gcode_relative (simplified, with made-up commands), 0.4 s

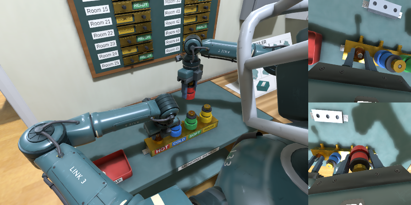R 508 -109 158, -1 1 -100, 34 -94 -1, 53. L 418 88 72, 37 2 -93, 6 -100 0, 29. Base. Camera 7 243 552, 76 -28 -59, -39 -92 -7

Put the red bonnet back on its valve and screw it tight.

T1 G91 G1 X0.0 Y0.0 Z0.0 A0.0 B0.0 C0.0 S44.2
T2 G91 G1 X0.0 Y-0.1 Z16.6
